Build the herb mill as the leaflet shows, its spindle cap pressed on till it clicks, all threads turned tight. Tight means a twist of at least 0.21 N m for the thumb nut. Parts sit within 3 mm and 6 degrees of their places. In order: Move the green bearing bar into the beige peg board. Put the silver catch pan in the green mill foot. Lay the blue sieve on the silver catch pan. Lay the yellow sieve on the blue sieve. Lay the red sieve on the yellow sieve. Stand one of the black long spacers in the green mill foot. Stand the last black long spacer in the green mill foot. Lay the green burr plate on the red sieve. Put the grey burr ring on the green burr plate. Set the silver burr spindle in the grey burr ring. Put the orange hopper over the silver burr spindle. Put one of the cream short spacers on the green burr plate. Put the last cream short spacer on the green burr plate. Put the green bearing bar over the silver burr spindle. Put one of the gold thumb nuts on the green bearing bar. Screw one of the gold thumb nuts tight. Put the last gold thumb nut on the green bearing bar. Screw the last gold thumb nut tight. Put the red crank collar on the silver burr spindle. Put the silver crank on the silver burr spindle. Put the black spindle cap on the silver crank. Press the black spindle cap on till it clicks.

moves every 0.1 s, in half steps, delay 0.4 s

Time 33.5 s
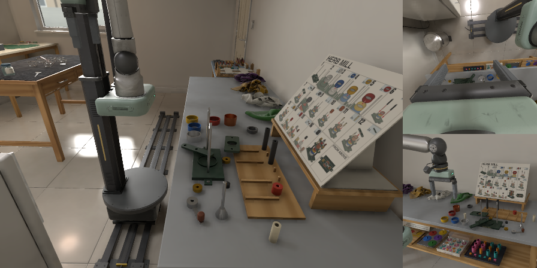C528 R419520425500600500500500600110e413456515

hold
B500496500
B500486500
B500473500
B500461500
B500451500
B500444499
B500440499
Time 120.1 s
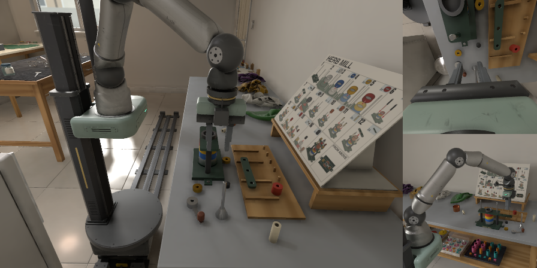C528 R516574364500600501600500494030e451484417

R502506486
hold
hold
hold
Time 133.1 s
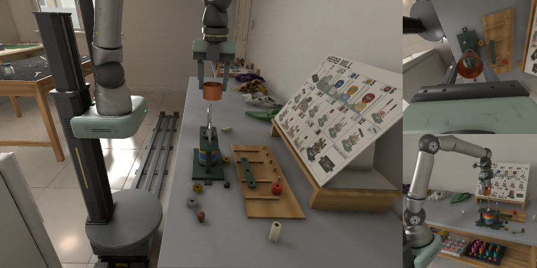C528 R511546403500600500598500483057e437462448

R500560500e517512480
R500532503e510506490
R500510500
hold
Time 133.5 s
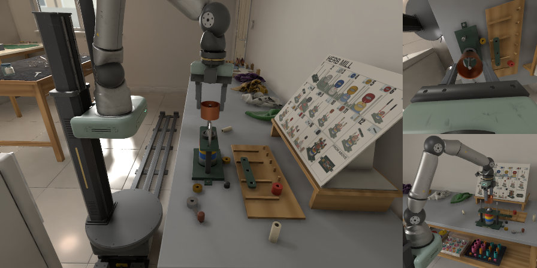C528 R511564402500600500599500483057e441465442

hold
hold
hold
hold
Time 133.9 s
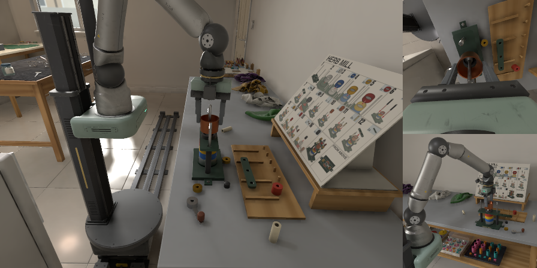C528 R511570402500600500599500483057e443466441

R500504500
R500508500
R500510500
R500510500
R500512500
R500512500
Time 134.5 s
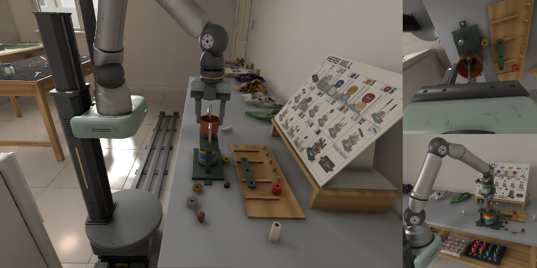C528 R511571402500600500599500483057e443466440

R500508500
R500506500
R500504500
hold
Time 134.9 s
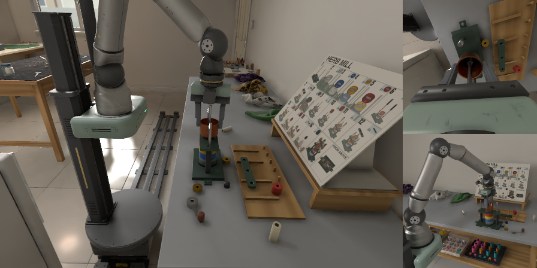C528 R511574402500600500599500483057e444467439

hold
R500502500500500500513
hold
hold
hold
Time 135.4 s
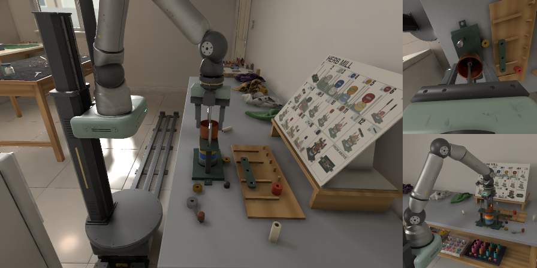C528 R511574402500600500598500483057e444467439

R499488501
R500468500
R500458508
R505466524
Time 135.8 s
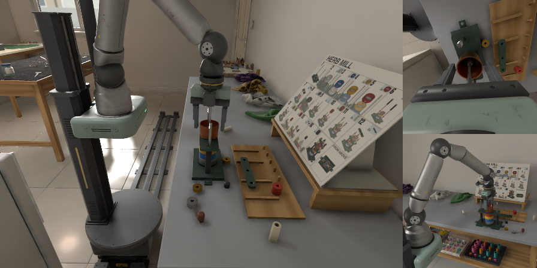C528 R511575402500600500598500483070e444467439

R511480549496504502500
R517496575490512502500
R520508589482520505500
R525520593476526508500
